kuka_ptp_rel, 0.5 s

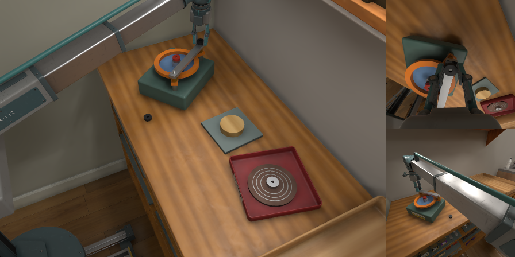R joints -14 100 229 229 0 -99 -35, 928 225 169, 0 1 -100, 76 -65 0, 29. Torso joints 614. Base. Camera 419 -774 916, 28 60 -75, 90 -44 -1

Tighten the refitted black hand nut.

PTP_REL {A1 -0.16, A2 -0.01, A3 -0.2, A4 -0.2, A5 -0.34, A6 0.13, A7 59.69}
GRIP(0.0)
